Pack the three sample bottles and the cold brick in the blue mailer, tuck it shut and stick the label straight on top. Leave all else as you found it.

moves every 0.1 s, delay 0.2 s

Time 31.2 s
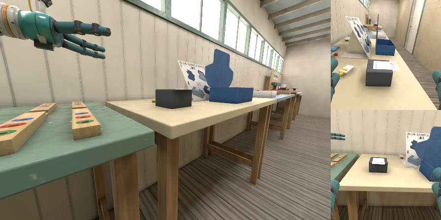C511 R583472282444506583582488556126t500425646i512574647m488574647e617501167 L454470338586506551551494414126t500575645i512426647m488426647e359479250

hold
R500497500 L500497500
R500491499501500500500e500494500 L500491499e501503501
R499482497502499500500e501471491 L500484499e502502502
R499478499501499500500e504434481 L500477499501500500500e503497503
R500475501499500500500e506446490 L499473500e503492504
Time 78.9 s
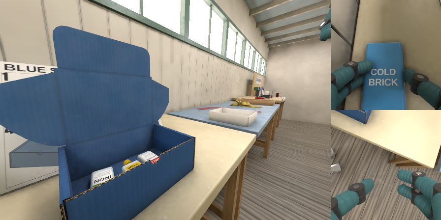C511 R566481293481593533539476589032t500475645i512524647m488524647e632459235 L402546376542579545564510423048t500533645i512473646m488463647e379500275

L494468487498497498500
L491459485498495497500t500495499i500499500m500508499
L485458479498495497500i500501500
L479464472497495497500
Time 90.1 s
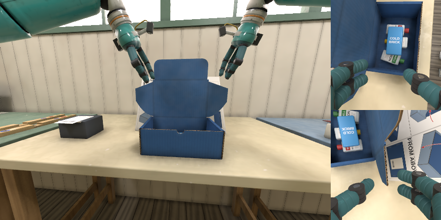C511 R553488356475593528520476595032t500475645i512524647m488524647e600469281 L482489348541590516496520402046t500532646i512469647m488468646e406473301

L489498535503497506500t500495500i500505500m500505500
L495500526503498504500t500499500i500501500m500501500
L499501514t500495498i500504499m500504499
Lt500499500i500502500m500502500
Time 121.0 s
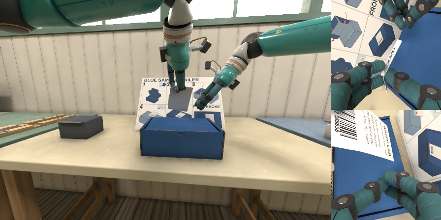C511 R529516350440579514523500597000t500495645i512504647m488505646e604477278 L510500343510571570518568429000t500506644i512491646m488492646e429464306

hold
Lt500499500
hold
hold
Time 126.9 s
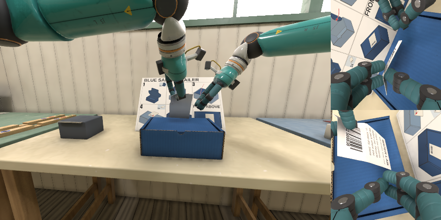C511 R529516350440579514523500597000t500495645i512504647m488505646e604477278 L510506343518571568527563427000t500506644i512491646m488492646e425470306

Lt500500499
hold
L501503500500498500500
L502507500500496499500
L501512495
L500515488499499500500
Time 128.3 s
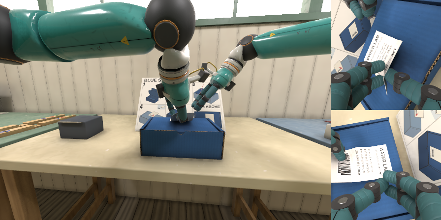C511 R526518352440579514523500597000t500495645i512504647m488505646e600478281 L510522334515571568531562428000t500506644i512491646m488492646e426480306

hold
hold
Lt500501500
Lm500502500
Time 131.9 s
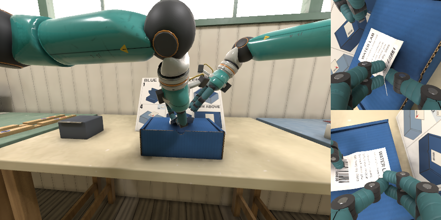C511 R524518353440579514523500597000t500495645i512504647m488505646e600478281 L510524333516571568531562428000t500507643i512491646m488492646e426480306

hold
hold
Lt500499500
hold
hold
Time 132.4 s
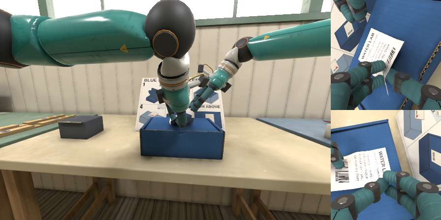C511 R524518353440579514523500597000t500495645i512504647m488505646e600478281 L510524333515571568531562428000t500507643i512491646m488492646e426480306

hold
hold
Lt500498500m500502498
hold
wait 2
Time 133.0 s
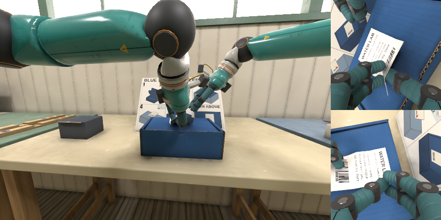C511 R524518353440579514523500597000t500495645i512504647m488505646e600478281 L510524333516571568531562428000t500506644i512491646m488492646e426480306

hold
R492502500
R482504501 Lm500503499
R472506501 Lt500501500
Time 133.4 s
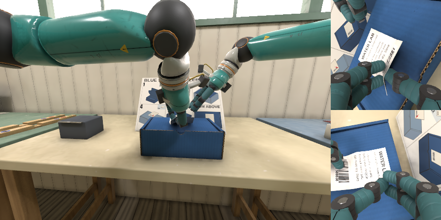C511 R523518353440579514523500597000t500495645i512504647m488505646e599478281 L510524333515571568531562428000t500505644i512491646m488492646e426480306

R468507502500501500500
R471508501
R478509500
R487511500
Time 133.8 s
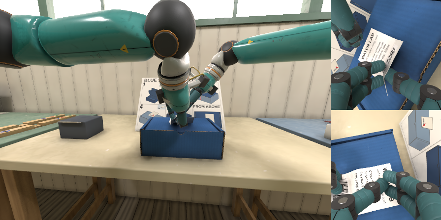C511 R511521353440579514524500597000t500495645i512504647m488505646e592480285 L510524333516571568531562428000t500506644i512491646m488492646e427480306

R495513499
R502512499
R507510498 Lm500503500
R515509497
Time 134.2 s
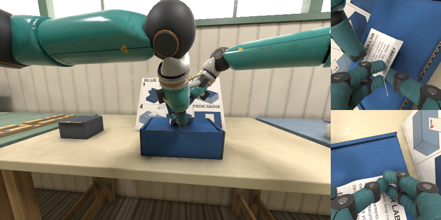C511 R507525353440578515524500597000t500495645i512504647m488504646e590482286 L510524333516571568531562428000t500506644i512491646m488492646e427480306

R522509496 Lt500504500i500496500m500498500
R520510492 Lt500505500m500497499
R514510487 L501499501t500505500m500496499
R508511484 Lt500504500m500496500
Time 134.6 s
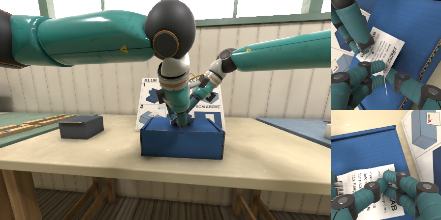C511 R513526352439578516524499597000t500495646i512504647m488503645e595483283 L510524333515571568531562428001t500509644i512489646m488491646e427480306

R503512484 L501499499t500506501i500497501m500496501
R502513488 L499499493t500506501m500496501
L498498485t500509501i500495500m500495501
Rt500503499i500497499 L495496482501501501500t500508501i500496500
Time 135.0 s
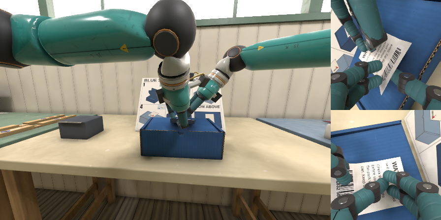C511 R514526347439578517524498597000t500496645i512504647m488508647e600482281 L510523332516571568531562428011t500515644i512486647m488487646e427480306

Rt500503499 L490494482501502502500t500508501i500495500m500495501
Ri500498499 L480490486500503504500t500506500i500496500m500495500
R502510498t500503498 L473488495500503506500t500503500i500495500m500494500
R501510491m500504503 L471488505501504508500i500496500m500495500
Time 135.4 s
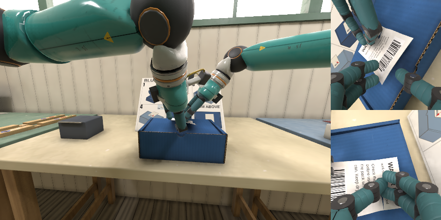C511 R514526346439578515524499597000t500494646i512503646m488499643e600483281 L504521325515571569527564428025t500524646i512481647m488482647e423478306

R501510483m500504503 L472487512501505508500t500502500i500494500m500494500
R500510475i500498499m500501502 L473486517501505507500
R499512469 L473487520501504507500t500503500i500495500m500496500
R497511469t500502499e512497492 L473488522501504508500t500504500i500496500m500496500
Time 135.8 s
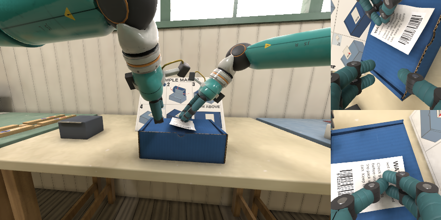C511 R514526341439578516524498597000t500495645i512504646m488507646e603482278 L492515329512571569514568428034t500526645i512476647m488476647e411471303

R494510474 L473487522501505508500i500496500m500496500
R485510483 L473487521501505508500t500505500i500495500m500495500
R476510492 L474488520501504507500
R473509501 L478491517501504506500t500504500i500496500m500496500
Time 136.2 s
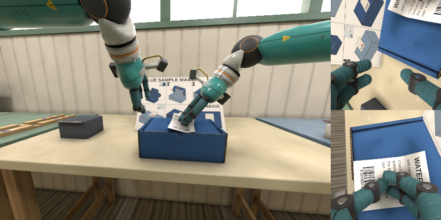C511 R511526331440578516524499597000t500495645i512504646m488504645e606480276 L480509339509571570501570429042t500530645i512471647m488471647e400465298

R475508507t500503499 L483493514501503504500
R485507516 L490496508500501502500
R495507524 L497499503
R502506528
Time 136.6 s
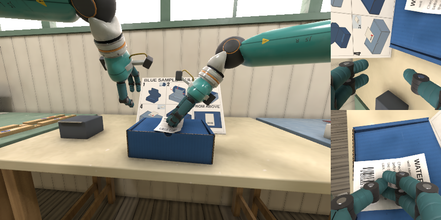C511 R502526334440579514523500597000t500494645i512503646m488499643e598481282 L473506345507571570494571430049t500534645i512467647m488468647e395462294

R504506529
R504505530t500503499m500505503
R505505527
R510505518m500506503
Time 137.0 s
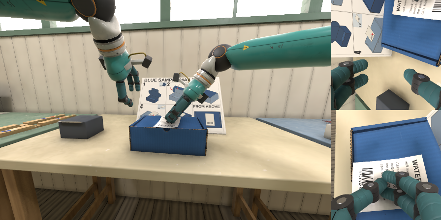C511 R503526346440579514523501597000t500493646i512503646m488499643e592482285 L473506345507571570494571430049t500534645i512467647m488467647e395462294

R516505506t500503498
R517506492
R513506481500500499500
R507507474
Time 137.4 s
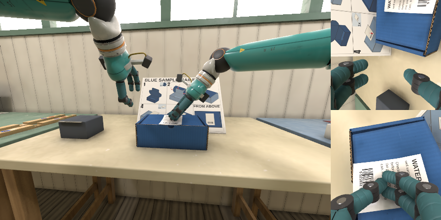C511 R507526349439578515524500597000t500494645i512503646m488502644e593482284 L473506345507571570494571430049t500534645i512467647m488467647e395462294

R502508472
R500508474
R500509478m500496499
R501510485e506499496
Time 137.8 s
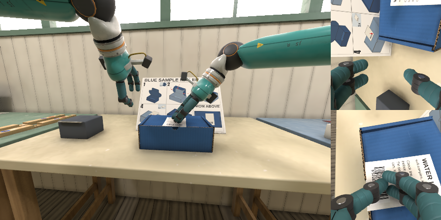C511 R508526339440578516524498597000t500495645i512503646m488510647e600482280 L473506345507571570494571430049t500534645i512467647m488467647e395462294

hold
hold
hold
R500500496 L507504506
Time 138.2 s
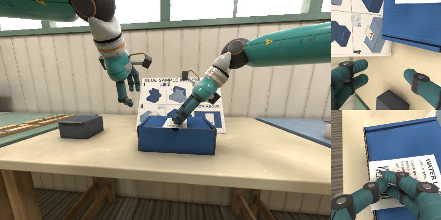C511 R508526336440578516524499597000t500495645i512503646m488507646e602481279 L473506345507571570494571430049t500534645i512467647m488467647e395462294

R500492499 L514509513500501500500
R498488510m500496499 L521514519
R495489522500501500500 L525517522500501500500
R494496529 L525518522
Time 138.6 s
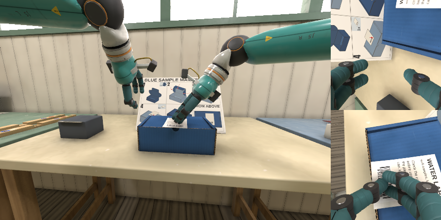C511 R508523337440579514523500597000t500495645i512503646m488505646e600479280 L479510349507571570493571429050t500534645i512467647m488467647e400465297

R493500531500501500500 L521517519501501500500
R494502527t500502500 L513515512
R495501521 L506513505
R498500511 L502512501500500500500
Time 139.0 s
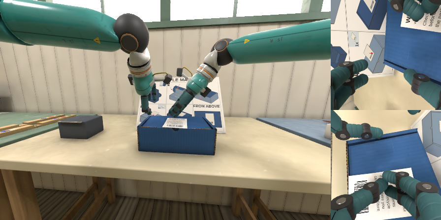C511 R505522350441579515525500597000t500494645i512503646m488505646e591480286 L488517357508571570492571430050t500534645i512467647m488467647e409470302

R500501503500501500500t500503499 L500513500
hold
R500501500 L500503499
hold
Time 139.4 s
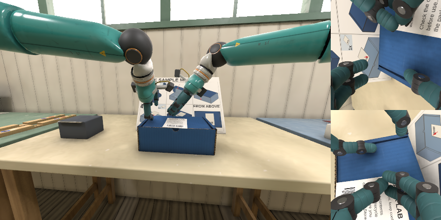C511 R504522353441579515525500597000t500495645i512503646m488505646e589480287 L488521357508571570492571430049t500533645i512467647m488467647e410473302

L500501500
Lt500502500
hold
R501503498 L500502500t500503501
R503507493 L500504500
R503510491 L500505500
R502511495 Lt500504501
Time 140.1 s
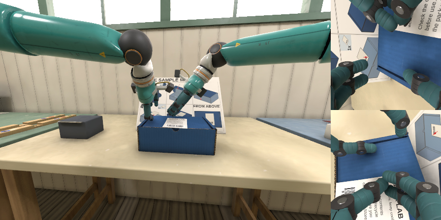C511 R505523352441579516525500597000t500495645i512503646m488505646e590481286 L488522357508571570492571430048t500532645i512467647m488467647e410473302

R501510501 Lt500506501
R502508505m500498500 Lt500507501
R503508508
R503507510 Lt500508501
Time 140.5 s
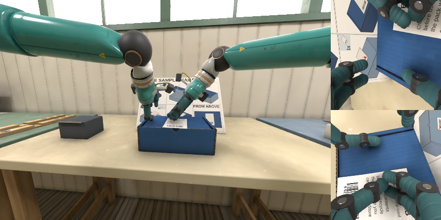C511 R505526350440579516525500597000t500495645i512503646m488503645e591482286 L488522357508571570492571430047t500531645i512467647m488467647e410473302

R504506511t500503499m500503502
R504506512 Lt500509501
R503506510m500504502 Lt500510501
Rt500503498m500505502
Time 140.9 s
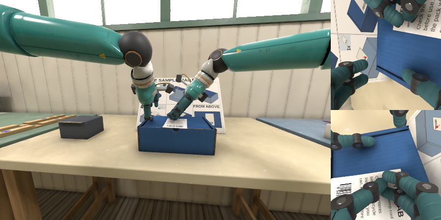C511 R506526354440579515525500597000t500493646i512503646m488499643e588482287 L488522357508570571492571430047t500531645i512467647m488467647e410473303

Lt500511502
hold
L500504501t500512502
R505506500t500502499 L500505501499502498500t500512501
R512506496 L499505501499505493500
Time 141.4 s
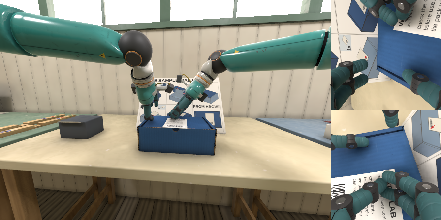C511 R506526355440579515525500597000t500493645i512503646m488499643e588482287 L488522358508570571492571430048t500532645i512467647m488467647e410473303

R514506489m500505503 L497506501499508488500t500512501
R509507482 L497506501499510485500t500512501
R502507477 L497506501500510484500e469506483
R498508475m500501501e515498492 L497507501500510483500
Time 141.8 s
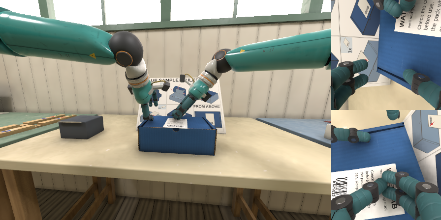C511 R510526352440578516526499597000t500494645i512503646m488503644e594482284 L488521358523569569495571430049t500533645i512467647m488467647e400474298

R497508475 L497508501501509484500t500513501
R496508475 L497508501501508485500
R495509475m500498500 L498508501501506489500
R494509475 L500507501
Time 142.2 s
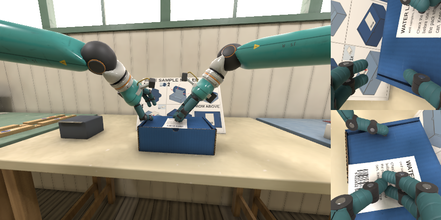C511 R509526342440579517526499597000t500494645i512503646m488506646e600481281 L487521358548560564503572431049t500533645i512467647m488467647e389476291

R488509480t500502500m500496500 Lt500514502
R480509490
R473509496498499500500
R471508501t500502499
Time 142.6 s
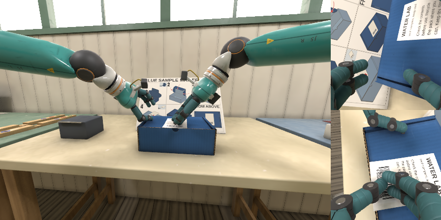C511 R506526334441579517526499597000t500494645i512503646m488506645e600480281 L486521358554556563505572431049t500533645i512467647m488467647e387477290

R476506508
R486506515
R495506521 Lt500513502
R501505524
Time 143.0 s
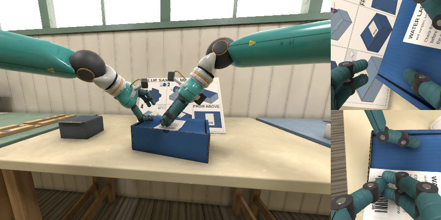C511 R497527336441579516525500597000t500493645i512503646m488499643e593481285 L486521358554556563505572431049t500534645i512467647m488467647e388477290

R504505525
R505505526t500503499 Lt500512501
R505505526m500506503
R506505525
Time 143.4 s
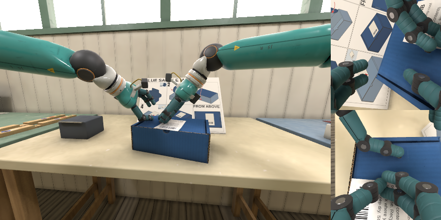C511 R497526345440579515525500597000t500493646i512503646m488498642e588482287 L486521358554556563505572431049t500533646i512467647m488467647e388477290

R509505517
R514505504t500503499
R516506493
R512507484t500502499
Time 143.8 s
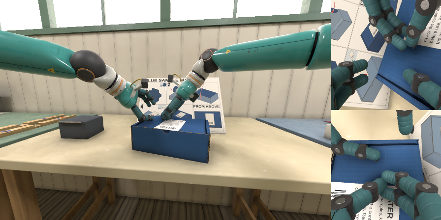C511 R499526353440579516525500597000t500493646i512503646m488499643e586482288 L486521358554556563505572431049t500533645i512467647m488467647e388477290

R506507479
R501508476 Lt500512501
R498508477
R497508479e510498495
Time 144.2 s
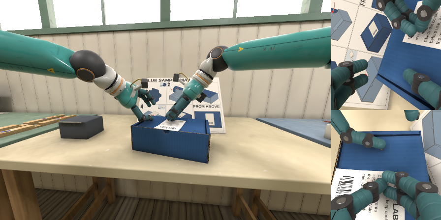C511 R503526346440579517526499597000t500494645i512503646m488503644e593482285 L486521358554556563505572431049t500533645i512467647m488467647e387477289

R498508484m500500501
Lt500512501
Rt500502499
Rm500499501
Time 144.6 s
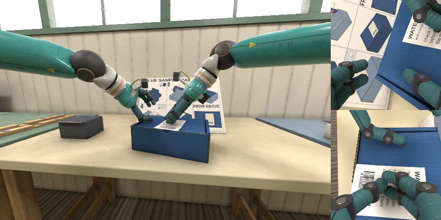C511 R502526339440579517526499597000t500494645i512503646m488504644e597481283 L486521358554556563505572431049t500533645i512467647m488467647e387477290

hold
R500504498 L500502501
R500497496m500499501 L498493501
R499494490 L493484501t500513500i500497500m500497500
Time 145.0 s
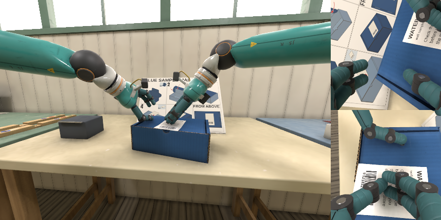C511 R502526338441579516526499597000t500494645i512503646m488504645e597481283 L486521358554556562505572431050t500534645i512467647m488467647e387477289

R498494481 L485477501
R498500478m500499500 L477474500t500499500i500495500m500495500
R499506483 L473476500t500495500m500496500
R499510491 L471479502t500496500i500494500m500494500
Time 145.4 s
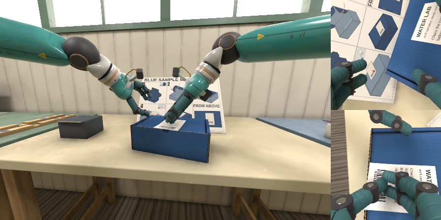C511 R502524331441579516526500597000t500494645i512503646m488503646e599479281 L480512358554556563505572431064t500546645i512465647m488465647e383470286

R500513497 L471480502
R500513498 L471479501t500503500i500494500m500494500
L471479502
R500509498 L473481502t500504500i500495500m500495500
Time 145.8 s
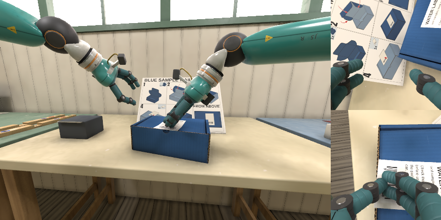C511 R501526330440578517526499597000t500494645i512503646m488502644e600480280 L468502359554556563505572431066t500542646i512459647m488459647e376462277

R500502498 L478485502i500497500
R496497500 L486490501
R487495504
R480495508
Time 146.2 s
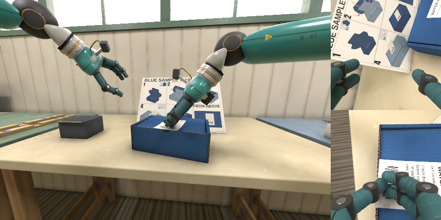C511 R501525329441579516525500597000t500494645i512503646m488503645e600480281 L458495359554556563505572431074t500546646i512455647m488455647e372458271

R476498509
R480503507 L500501500
R487507505
R494510503
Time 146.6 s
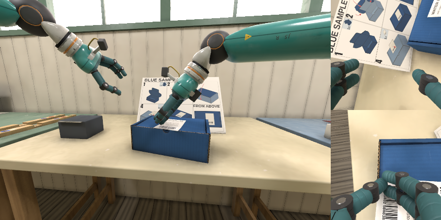C511 R492525332441579515525500597000t500494645i512503646m488503646e592480286 L458495359554556563505572431074t500546646i512455647m488455647e372458271

R498512501
R499513499
hold
hold
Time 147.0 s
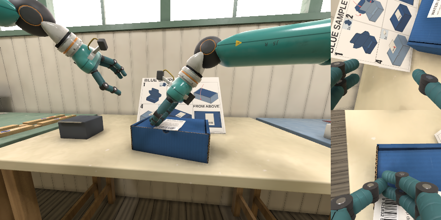C511 R490526334440578517526499597000t500493645i512503646m488501644e590481286 L458495359554556563505572431074t500546646i512455647m488455647e372458271

hold
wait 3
L499500502
hold
hold
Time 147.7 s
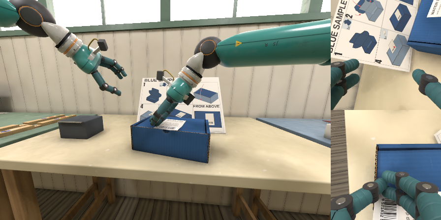C511 R490526334440578517526499597000t500493645i512503646m488501643e590481286 L458495359554556563505572431074t500546646i512455647m488455647e372458271

hold
R501503497t500501500i500499500m500503503
R503493497t500498500i500503500m500505503
R510485499t500492501i500508501m500509502
R517477499t500494501i500506501m500506501e515486494
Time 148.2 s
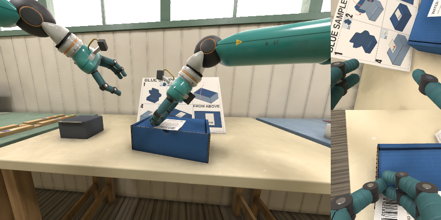C511 R491525333441579516525500597000t500493645i512503646m488504646e590480286 L458495360554556562505572431074t500546646i512455647m488455647e372458271

R525480498t500490501i500510501m500510501e520487490 Le501497500
R530484498t500496500i500505500m500504500e523490487 L500501500
R532485498t500493500i500508500m500508500
R532487498t500498499i500504500m500503500
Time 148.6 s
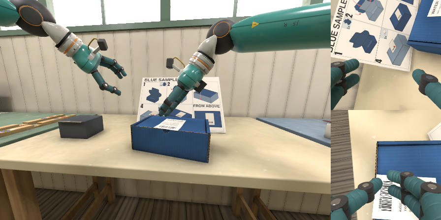C511 R500516333441579516526500597011t500484646i512512647m488512647e598475282 L458495359554556563505572431074t500546646i512455647m488455647e372457271

R531486498t500494499i500507500m500507500
R531487498t500498500i500504500m500504500
R531486499t500494500i500507500m500507500
R532486498t500497500i500504500m500504500
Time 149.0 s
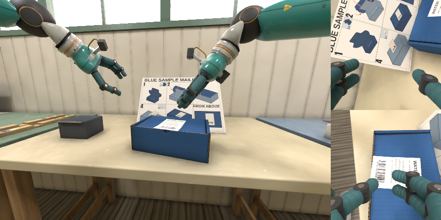C511 R514510332441579516526500597022t500479645i512518647m488518646e607472275 L458495359554556563505572431074t500546646i512455647m488455647e372457271

R532486498t500494500i500507500m500507500
R532486498t500497500i500503500m500504500
R531486498t500494500i500506500m500507500
R530486498t500497500i500503500m500503500
